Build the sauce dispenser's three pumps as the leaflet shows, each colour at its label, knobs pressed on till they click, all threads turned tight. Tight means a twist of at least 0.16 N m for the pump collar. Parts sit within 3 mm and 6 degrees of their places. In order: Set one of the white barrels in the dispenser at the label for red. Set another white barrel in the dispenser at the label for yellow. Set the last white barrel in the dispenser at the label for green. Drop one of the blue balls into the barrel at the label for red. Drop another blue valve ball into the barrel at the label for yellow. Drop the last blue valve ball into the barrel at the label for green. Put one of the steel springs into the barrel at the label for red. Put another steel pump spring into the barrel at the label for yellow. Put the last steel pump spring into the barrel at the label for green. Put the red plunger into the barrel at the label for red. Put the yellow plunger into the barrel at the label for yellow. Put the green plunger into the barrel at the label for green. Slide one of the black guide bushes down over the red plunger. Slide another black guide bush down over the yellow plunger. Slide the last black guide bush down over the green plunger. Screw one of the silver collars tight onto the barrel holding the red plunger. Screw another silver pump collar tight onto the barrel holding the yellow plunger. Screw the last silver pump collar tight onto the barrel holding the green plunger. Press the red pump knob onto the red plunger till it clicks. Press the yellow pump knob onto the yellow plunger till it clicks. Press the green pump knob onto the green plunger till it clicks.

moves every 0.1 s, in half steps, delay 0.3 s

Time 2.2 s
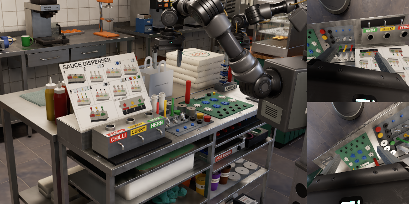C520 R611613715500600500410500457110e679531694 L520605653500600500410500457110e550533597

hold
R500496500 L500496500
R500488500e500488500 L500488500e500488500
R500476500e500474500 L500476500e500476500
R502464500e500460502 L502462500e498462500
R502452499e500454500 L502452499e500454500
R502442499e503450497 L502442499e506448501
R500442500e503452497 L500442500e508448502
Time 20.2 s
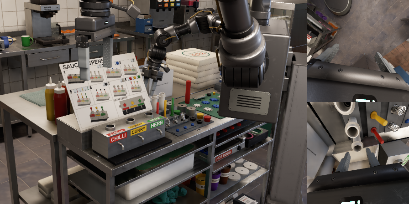C520 R498653700479596480569500428048e568558706 L471559459500600500470500404110e533487443

hold
hold
R502500500
R502500500500500500478
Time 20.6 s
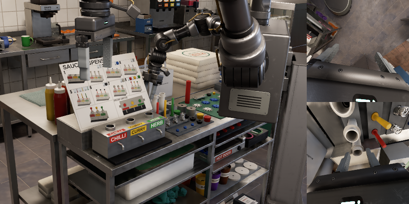C520 R498659700479596480569500428048e567562706 L471559459500600500470500404110e533487443

hold
hold
hold
hold
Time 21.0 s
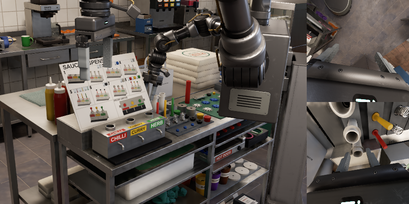C520 R498659700479596480569500428048e567562706 L471559459500600500470500404110e533487443

hold
R500500500500500500494
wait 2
R500482500
R500458500
R500420500
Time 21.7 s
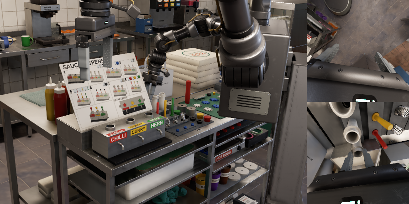C520 R498659700479596480569500428030e567562706 L471559459500600500470500404110e533487443

R500390498
R500368498
R500358498500500500500e523430500
R500354498e516426494
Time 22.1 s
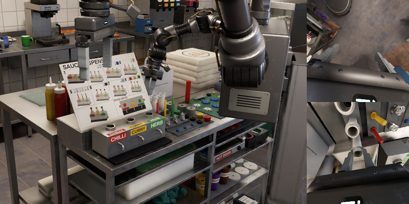C520 R498649700479596480569500428030e569558707 L471559460500600500470500404110e533487443

R500352498e511424488
R499354498e504428484
R498354493e500422477
R496356483e496410468
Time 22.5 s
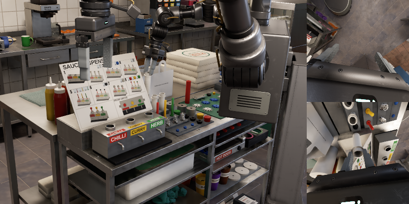C520 R499622700478596480569501428030e574546707 L471559459500600500470500404110e533487444

R494364467e496402460
R487396437e491422463
R478438408e485452471
R467494384e471488482
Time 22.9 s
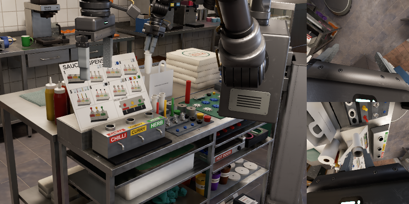C520 R498594698478596480569500428030e574530703 L471559460500600500470500404110e533487444

R458532380e456510487
R449560376e438520482
R442568378e425530477
R439568383
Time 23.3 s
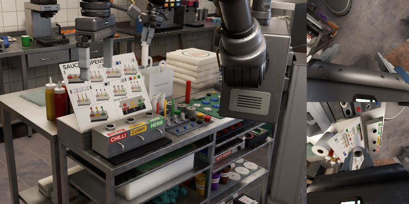C520 R493585680479596481569500428030e571519697 L471559459500600500470500404110e533487443

R435566389
R434562393
R431562390
R427564387e403534428
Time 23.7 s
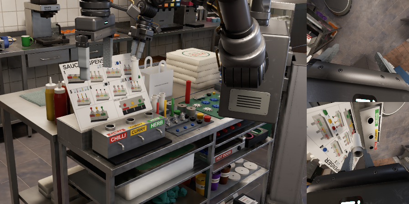C520 R482597657479596480569500428030e557524692 L471559460500600500470500404110e533488444

R426568384e405534418
R427568389e411538412
R435562397e423540414
R447550416
